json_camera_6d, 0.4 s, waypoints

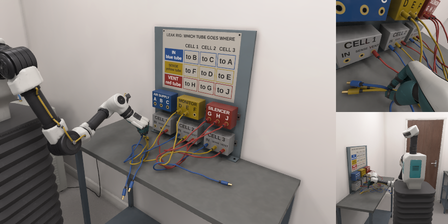R -127 111 1285, 5 80 59, 98 7 -18, 0, tips 15 39 125, 16 54 126, 7 45 63, -10 43 56, -22 42 51. Base. Camera 636, 1 -93 -36
{"arm": {"position": [-0.127, 0.111, 1.285], "rotation": [0.187, -0.592, 0.784, 0.981, 0.073, -0.179], "gripper": 0.000, "thumb": [0.015, 0.039, 0.125], "index": [0.016, 0.054, 0.126], "middle": [0.007, 0.045, 0.063], "ring": [-0.010, 0.043, 0.056], "little": [-0.022, 0.042, 0.051]}, "base": [0.000, 0.000, 0.000]}

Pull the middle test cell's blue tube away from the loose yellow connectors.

{"arm": {"position": [-0.190, 0.108, 1.296], "rotation": [-0.234, -0.592, 0.771, 0.969, -0.078, 0.234], "gripper": 0.000, "thumb": [0.018, 0.064, 0.115], "index": [0.021, 0.029, 0.116], "middle": [0.007, 0.045, 0.063], "ring": [-0.010, 0.042, 0.056], "little": [-0.021, 0.041, 0.051]}, "base": [0.000, 0.000, 0.000]}
